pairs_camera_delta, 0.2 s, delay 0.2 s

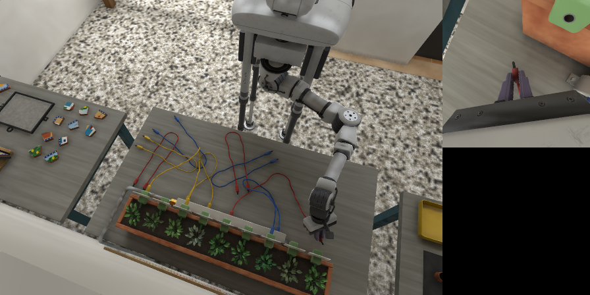R 385 347 1070, 20 76 61, -93 35 -13, 13. Base. Camera 1169, -3 -46 -89

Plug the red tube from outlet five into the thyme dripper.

position x=-25 y=-58 z=-74 rotation rx=+1.7 ry=+3.7 rz=+8.3 grip=-12 | base forward=+0 left=+0 turn_left=+0.0
